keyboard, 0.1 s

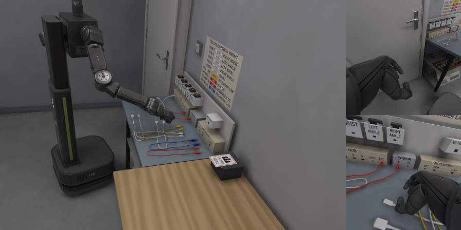R 43 799 1339, -1 86 52, 100 0 3, 13, tips 14 21 91, 14 57 91, 5 36 62, -8 34 55, -18 33 50. L -551 662 2070, 16 85 -50, -95 0 -31, 15, tips 14 -20 90, 14 -58 91, 6 -37 62, -8 -34 56, -18 -33 50. Base. Camera 843, 5 49 87, 100 -10 0

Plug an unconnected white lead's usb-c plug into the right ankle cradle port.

R> a4 f10 w7 e1
